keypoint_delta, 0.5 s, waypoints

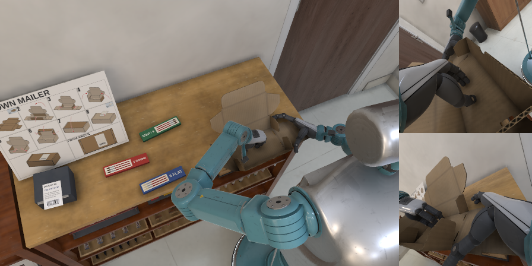R 367 1147 659, -88 26 -41, -43 -2 90, 96, tips 15 -36 106, 21 129 107, 4 130 108. L 242 1146 603, -4 100 8, -89 0 -46, 35, tips 15 -21 124, 21 -68 125, 5 -72 125. Base. Camera 1964, 3 87 50, 100 -3 0

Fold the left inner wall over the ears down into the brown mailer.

R474503490500501499500501499t500500500i500500500m500500500 L498515499501499499493500495t501497500i500498501m500501500
